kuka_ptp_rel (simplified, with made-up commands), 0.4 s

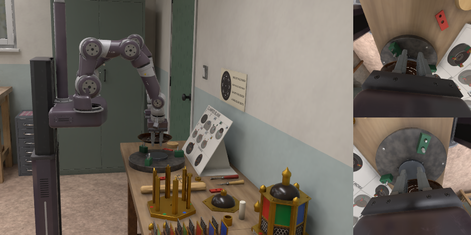R joints -6 6 73 77 26 25 -103, 384 -117 948, 1 19 -98, -100 8 0, 28. L joints -11 37 22 107 39 16 -123, 405 85 950, -1 -18 -98, 100 -10 1, 28. Torso joints 821. Base. Camera 62 -1857 1470, 23 95 -22, 97 -23 3

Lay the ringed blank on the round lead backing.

R: PTP_REL {A1 5.62, A2 6.35, A3 0.97, A4 -6.34, A5 -1.04, A6 0.88, A7 -8.47}
R: GRIP(26.9)
L: PTP_REL {A1 -5.44, A2 2.74, A3 3.90, A4 -4.84, A5 7.87, A6 -3.06, A7 0.77}
L: GRIP(26.9)
